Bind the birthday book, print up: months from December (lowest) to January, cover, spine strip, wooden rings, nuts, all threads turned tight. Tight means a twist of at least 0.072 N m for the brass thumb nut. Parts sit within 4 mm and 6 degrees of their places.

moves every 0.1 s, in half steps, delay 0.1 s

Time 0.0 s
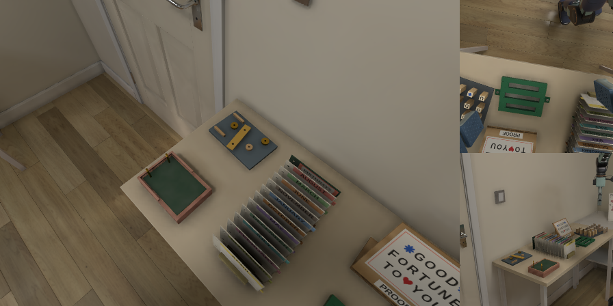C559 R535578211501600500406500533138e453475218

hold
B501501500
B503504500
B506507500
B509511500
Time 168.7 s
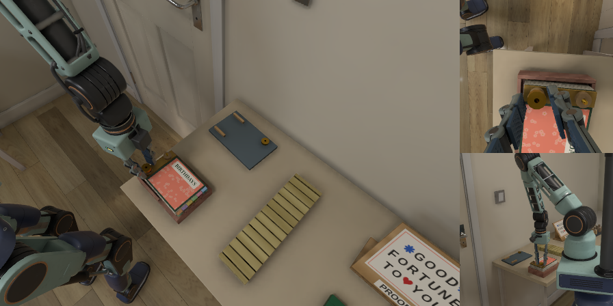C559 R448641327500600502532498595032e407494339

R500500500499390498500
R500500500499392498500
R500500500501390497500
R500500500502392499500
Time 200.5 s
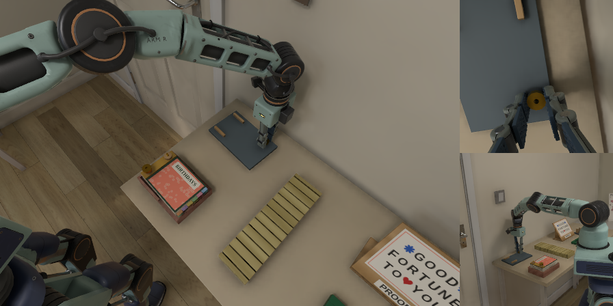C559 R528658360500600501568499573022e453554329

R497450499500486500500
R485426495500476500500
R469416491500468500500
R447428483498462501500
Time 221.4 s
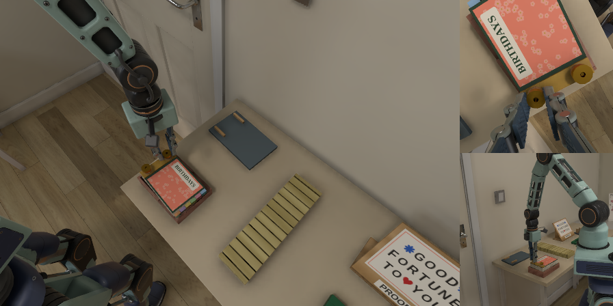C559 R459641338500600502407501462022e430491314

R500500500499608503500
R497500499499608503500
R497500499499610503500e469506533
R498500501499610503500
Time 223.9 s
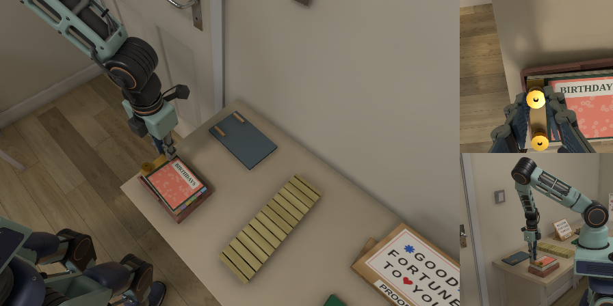C559 R459641338500600502581501441022e399507345

hold
R500500500500492500500
R500500500500454500500
R500500500502414499500
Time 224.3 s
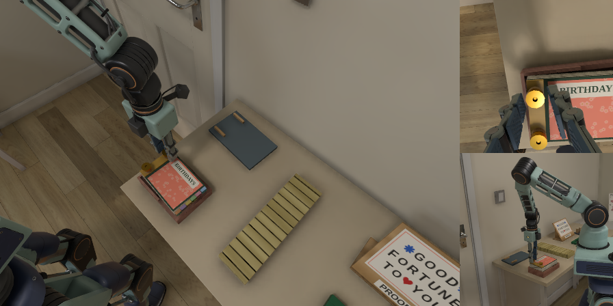C559 R459641338500600502585501447033e400506344

R499500498502394499500e523478479
R499500498501390497500
R500500500499388498500
R500500500500390500500
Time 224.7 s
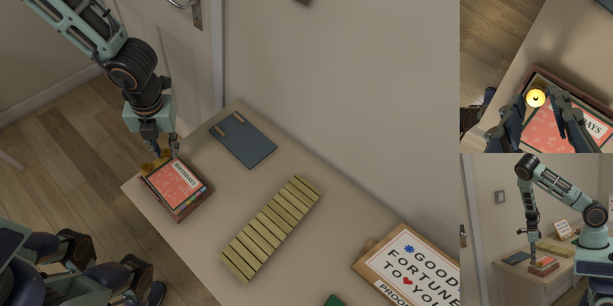C559 R459641338500600502599500513033e404502340

R500500500502392499500
R500500500502390499500
R500500500501390497500e525484476
R502500499501390497500
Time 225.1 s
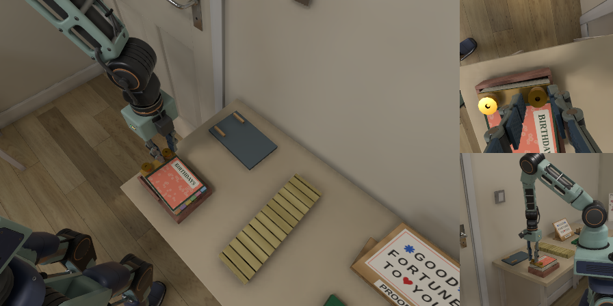C559 R459641338500600502556499583033e410497334

R500500500500392500500
R500500500500392500500
R500500500502388499500
R499500498501390497500
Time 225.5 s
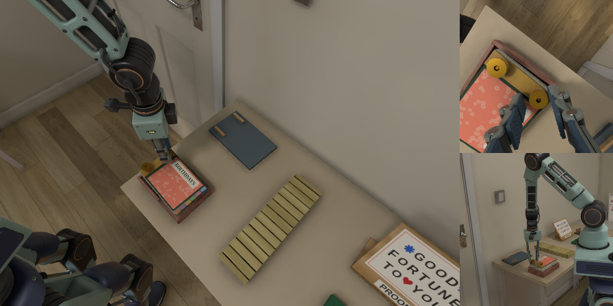C559 R459641338500600502476498597033e417494328

R500500500501390497500
R500500500500392500500
R500500500500390500500
R500500500502392499500
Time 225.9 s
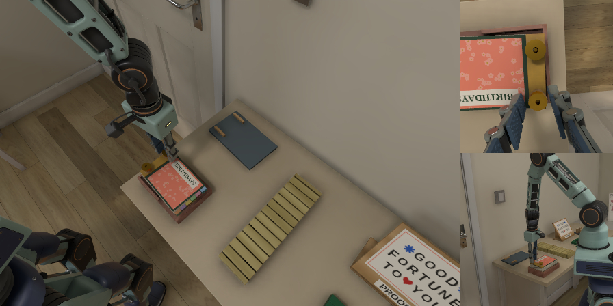C559 R459641338500600502412499547033e423492321

R500500500501392497500e522496478
R500500500501390497500
R498502501500390500500
R501502497500390500500
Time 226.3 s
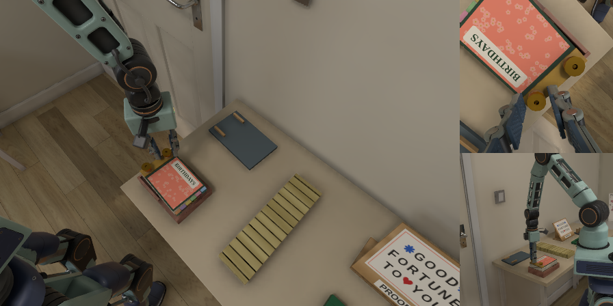C559 R459641338500600502406501466033e429491315

R501500497501392497500
R500500500501390497500
R500500500500390500500
R500502500500390500500e522504475
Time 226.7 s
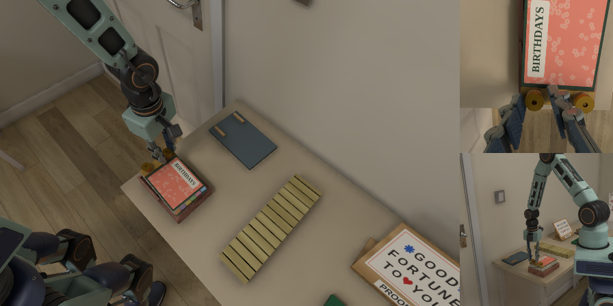C559 R459641338500600502462502407033e434491309

R500500500502390499500
R500500500502400499500
R502500499500440500500
R500500500500480500500
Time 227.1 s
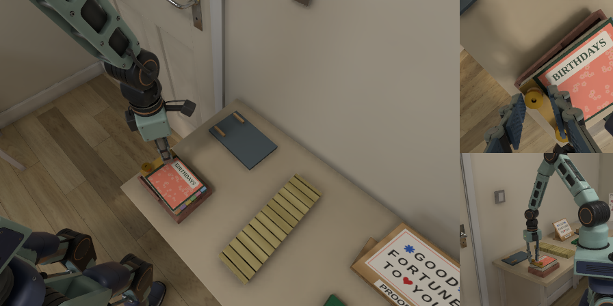C559 R459641338500600502542502409033e439492303

hold
R500500500500500500483
hold
hold
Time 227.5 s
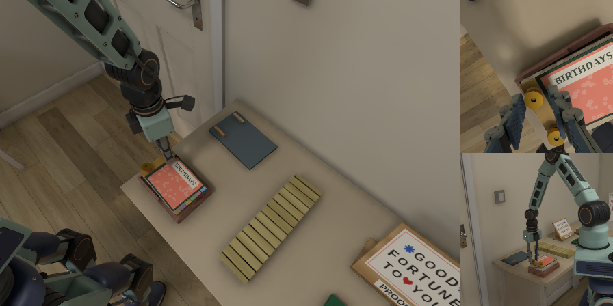C559 R459641338499600502550502414031e440492302

hold
hold
hold
R500500500500508500500
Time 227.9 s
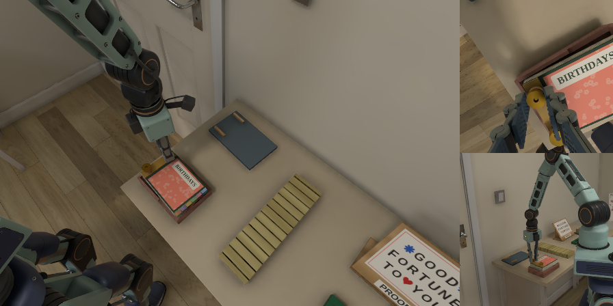C559 R459641338499600502550502413023e440492302

R500500500500548500500
R500500500500588500500
R500500500498606501500
R500500500499610503500
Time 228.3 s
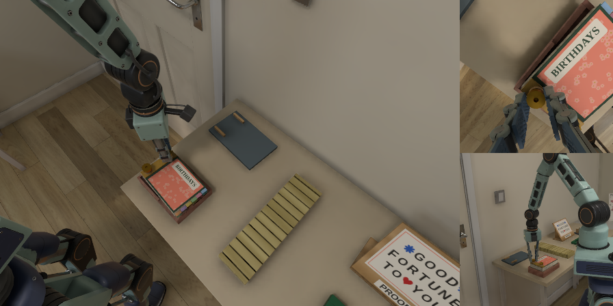C559 R459641338500600502508502400023e438492305

R500500500499610503500e472496531
R500500500498608501500
R498500501498610501500
R500498500498610501500
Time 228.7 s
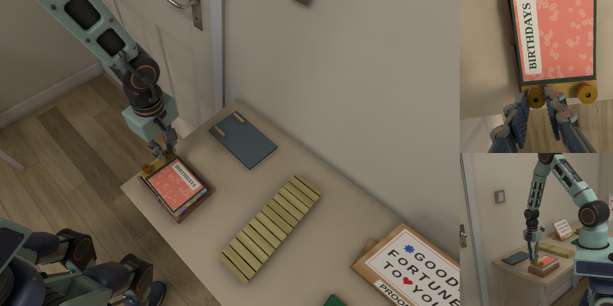C559 R459641338500600502430501428023e432491311

R500498500498608501500
R500500500499610503500
R497500499499608503500
R497500499499608503500
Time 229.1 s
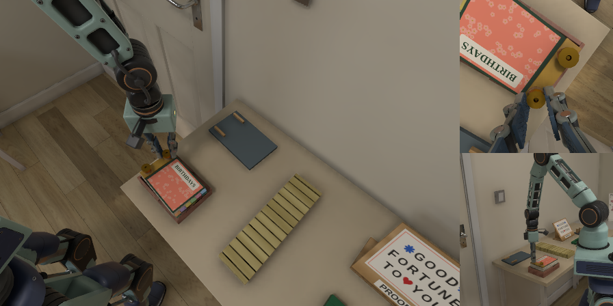C559 R459641338500600502400500504023e427491317

R500500500499608503500
R500500500499610503500
R500498500498610501500e465510535
R500500500498610501500
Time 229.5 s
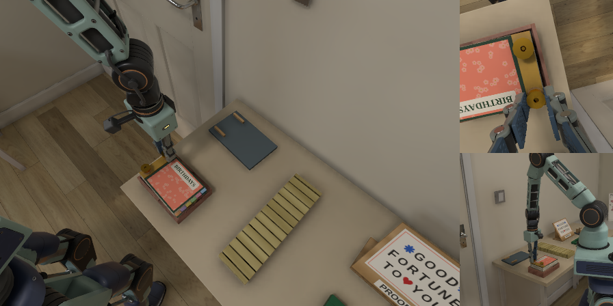C559 R459641338500600502435498576023e422493323

R500500500499610503500
R500500500501608502500
R500500500500610500500
R500500500498608501500e464518533
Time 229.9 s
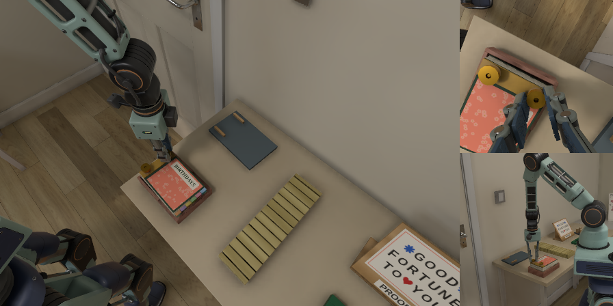C559 R459641338500600502513498599023e415495330

R500500500499612503500
R501498502501610502500
R500498500500608500500
R500500500498610501500
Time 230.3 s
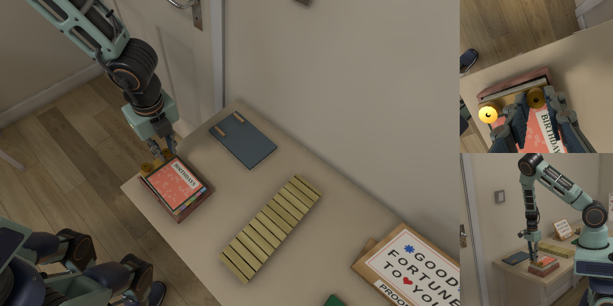C559 R459641338500600502582499557023e408499336

R500500500499612503500e469526530
R500500500499610503500
R500500500498610501500
R500500500498602501500
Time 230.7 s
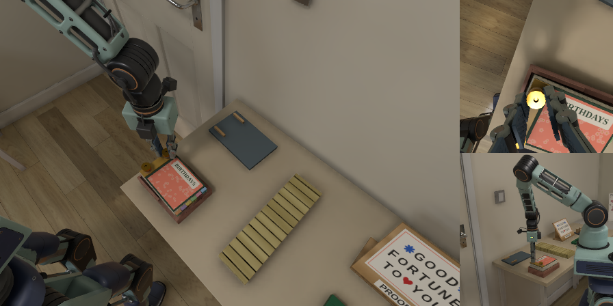C559 R459641338499600502597501477023e402505342

R500500500500564500500
R500500500500522500500
hold
hold
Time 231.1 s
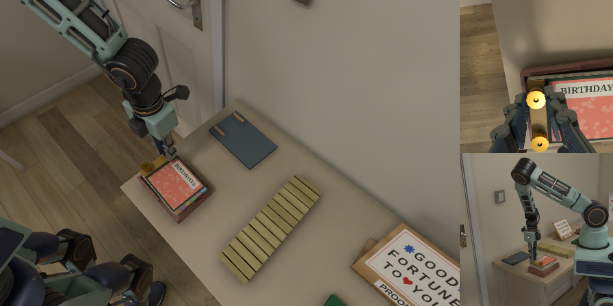C559 R459641338500600502581501441023e399507345

R500498500500498500510
hold
hold
hold
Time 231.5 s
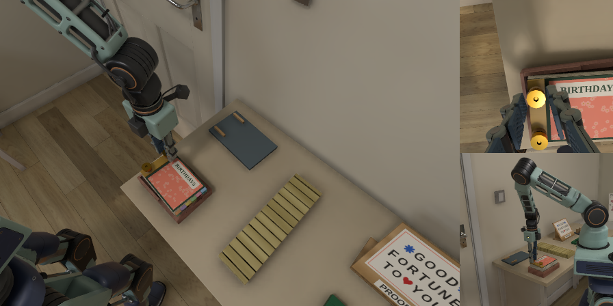C559 R459641338500600501581501442033e399507345

R500500500500494500500
R500500500502454499500
R500500500502412499500e517484485
R499502498500394500500
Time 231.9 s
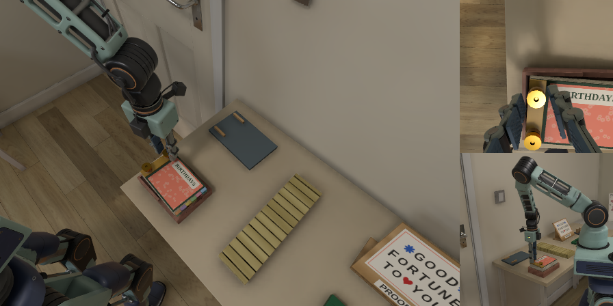C559 R459641338500600502593501463033e400506344

R500502500499390498500
R500500500501388497500
R500500500502390499500
R500500500502390499500e528480476
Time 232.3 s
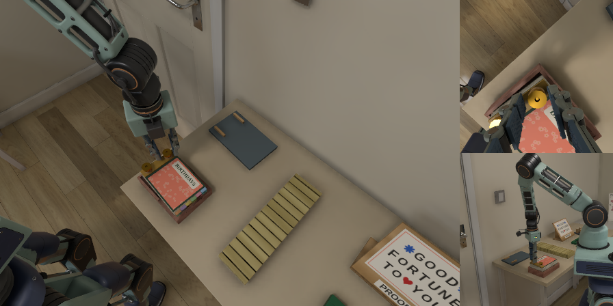C559 R459641338500600502590499544033e405502339

R500500500502392499500
R499500498499392498500
R500500500499392498500
R500500500500392500500
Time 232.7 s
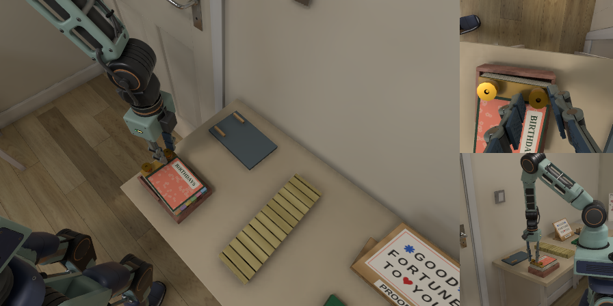C559 R459641338500600502528499596033e411497334

R500500500502390499500
R500500500502390499500
R500500500502390499500
R500500500500392500500
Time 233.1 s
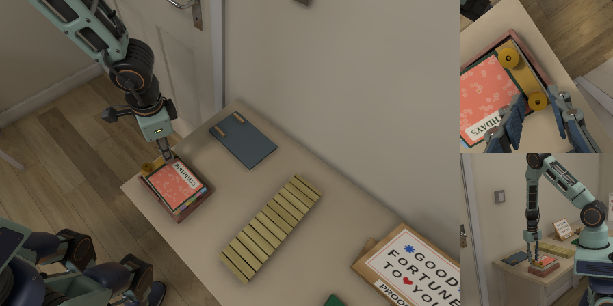C559 R459641338500600502447498585033e418494326

R500500500499390498500e522494475
R500500500501390497500
R499500498502390499500
R502500499502390499500
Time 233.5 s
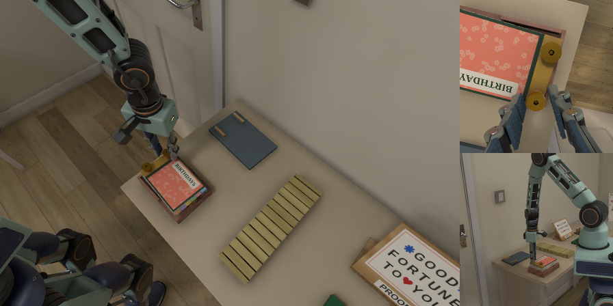C559 R459641338500600502401500517033e424492320

R500500500500392500500e523498479
R500500500499392498500
R500502500501390497500
R500502500502390499500
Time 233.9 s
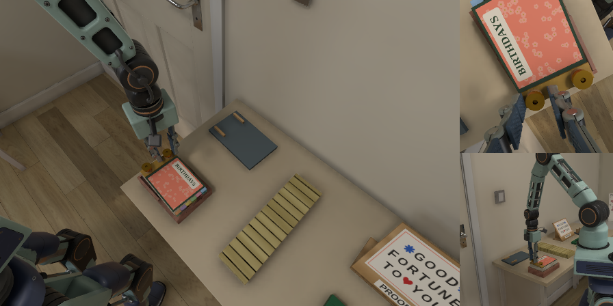C559 R459641338500600502421501439033e430491315

R500500500500390500500
R500500500500392500500
R500500500502392499500
R499500498502392499500e520502476
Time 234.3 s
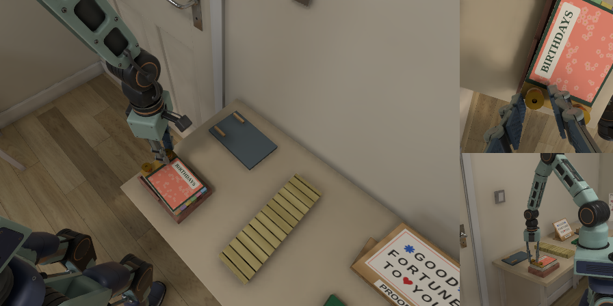C559 R459641338499600502492502400033e436492308

R499500498501398497500
R500500500499438498500
R500500500500478500500
hold
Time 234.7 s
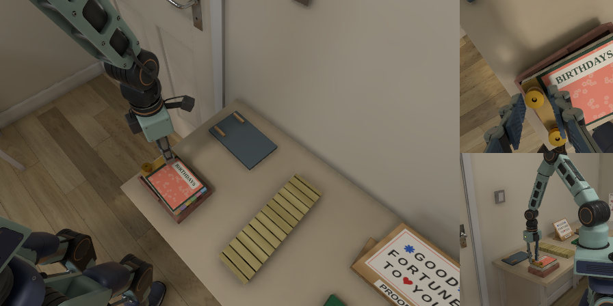C559 R459641338500600501550501413033e439492304

R500500500500502500483
hold
hold
hold
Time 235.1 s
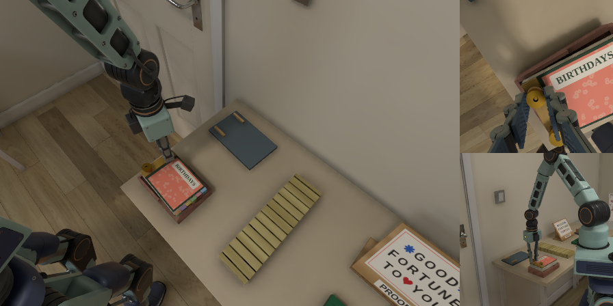C559 R459641338500600502550501413023e439492304

hold
R500500500500500500493
R500500500500508500504
R500500500501546502500
R500500500501586502500
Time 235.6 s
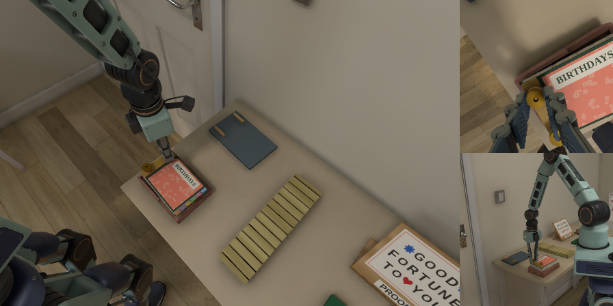C559 R459641338500600502548501412022e439492304

R500500500500606500500
R500500500498612501500
R500500500499610503500
R500500500499608503500
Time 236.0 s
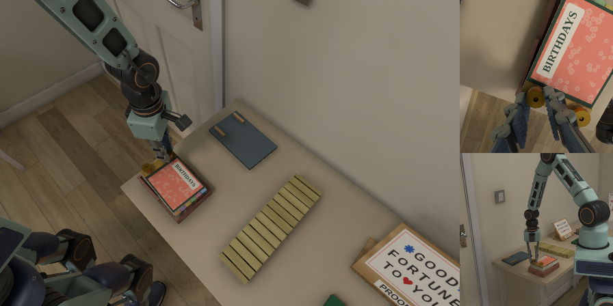C559 R459641338500600502476502403022e435491309

R500500500499608503500
R500500500498610501500e470502532
R500500500498610501500
R498500501499612503500
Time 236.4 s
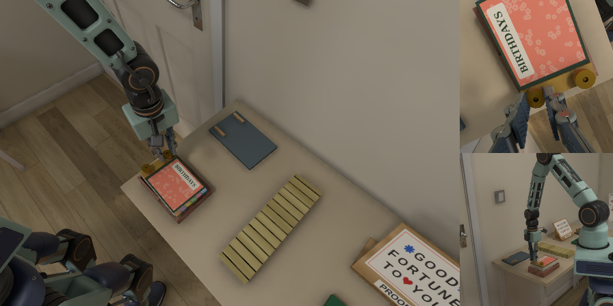C559 R459641338500600502412501452022e430491315

R498500501499610503500
R498500501499608503500
R500500500501608502500e471506529
R500500500501610502500
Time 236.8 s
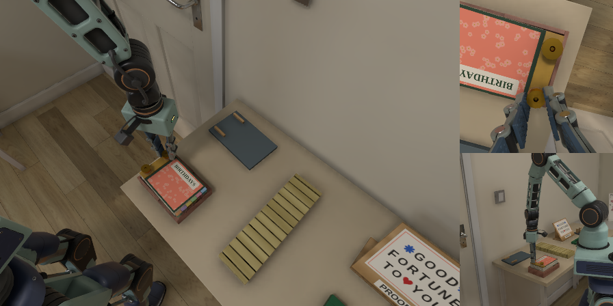C559 R459642338500600501406500534022e424492321

R499500498499612503500
R500500500499610503500
R500498500499608503500
R498500501501608502500
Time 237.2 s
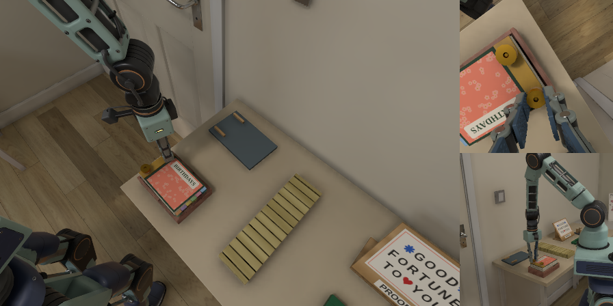C559 R459642338500600502463498593022e417495328

R497500499499610503500
R498500501499612503490
R500500500498612501490
R502500499498614501500e466522532
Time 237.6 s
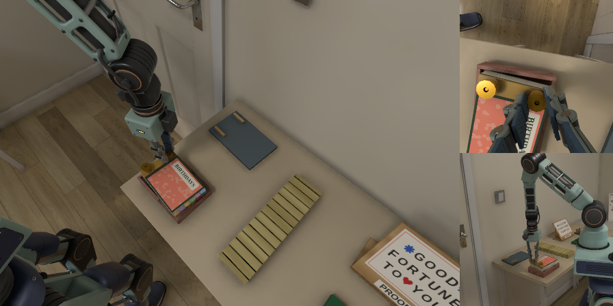C559 R459641338499600502542499591023e411498334

R501500497498610501500
R499500498499614503500
R499500498499612503500
R499500498498612501500e470526528
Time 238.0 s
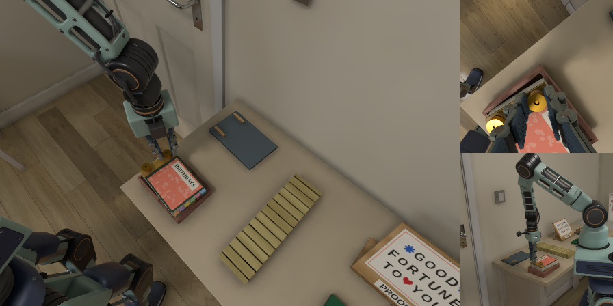C559 R459641338500600502596500529023e405502340

R496500498498610501490
R497500499499604503490
R497502499499566503500
hold
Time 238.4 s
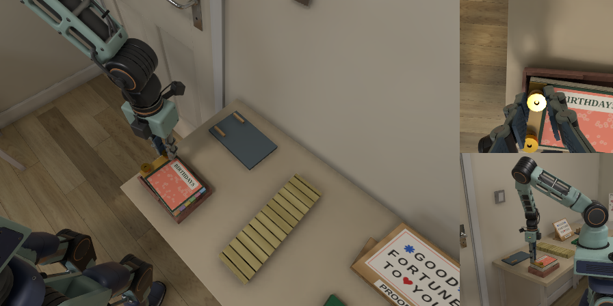C559 R459641338500600502587501451022e400507345

hold
hold
R496500500501502502504
hold
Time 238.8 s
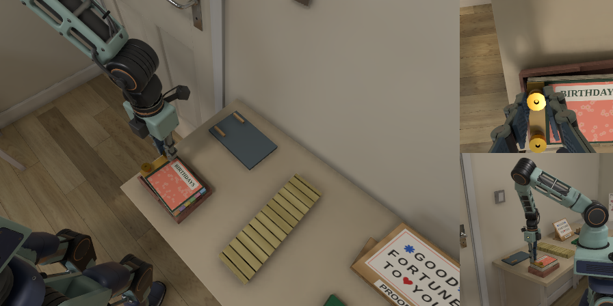C559 R459641338500600502581501442022e399508345

hold
R496500500498528501500
R497500502499550503500e486514511
R497500502501538502500
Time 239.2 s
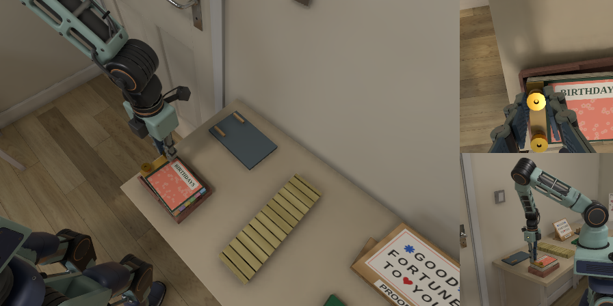C559 R459641338500600502576501435023e399508345

R496500500501514502490
hold
R498500501
hold
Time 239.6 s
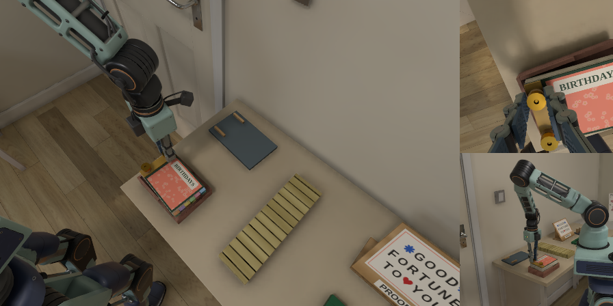C559 R459641338500600502565502424023e397509346

hold
R498500501500500500514
hold
hold
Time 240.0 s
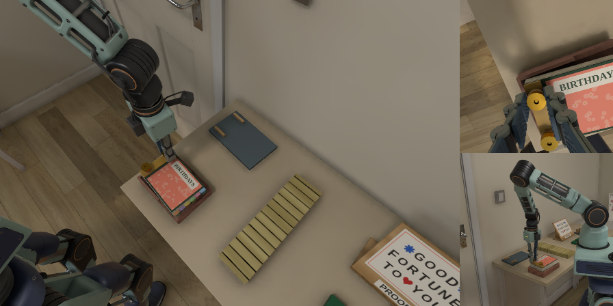C559 R459641338500600502565501424023e397510347

hold
hold
hold
R500488500
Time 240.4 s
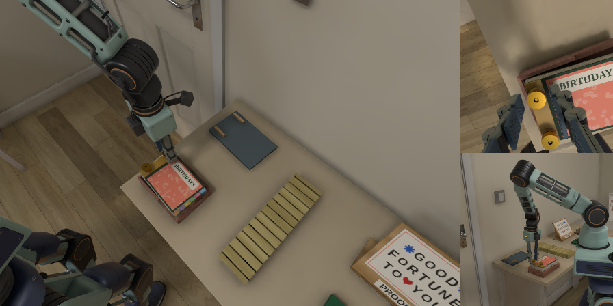C559 R459641338500600502565502424037e397509346

R499466498
R497440499
R498418501
R500418500
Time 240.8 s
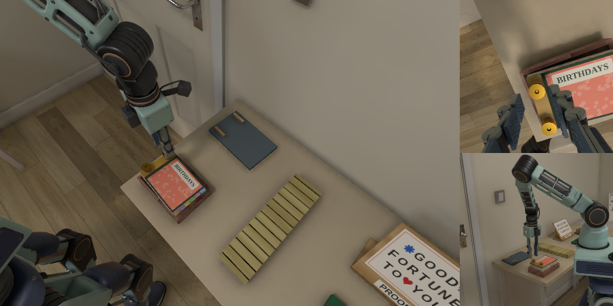C559 R459632338500600502565502424037e394504344

R499432498
R499460498
R500482500
R501496502
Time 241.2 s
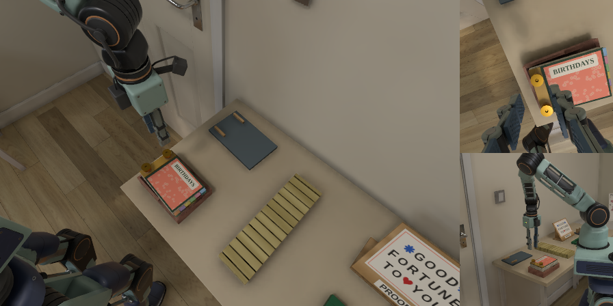C559 R459619338500600502565501424037e389496338

hold
hold
hold
hold
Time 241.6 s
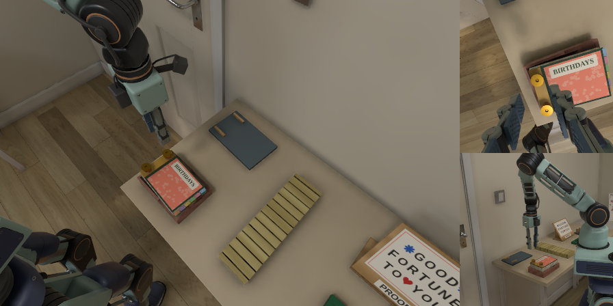C559 R459619338500600502565501424037e388496338

hold
hold
hold
hold
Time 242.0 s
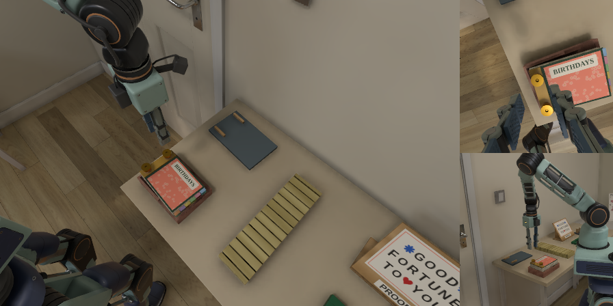C559 R459619338500600502565501424037e388496338

hold
hold
hold
hold
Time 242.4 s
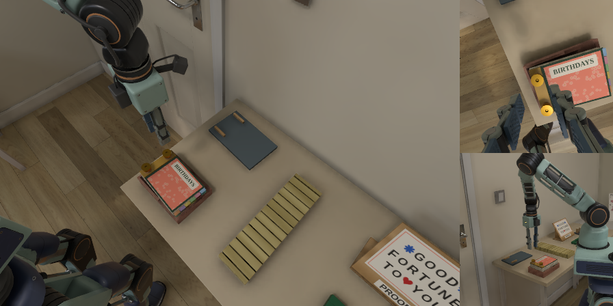C559 R459619338500600502565501424037e388496338

done
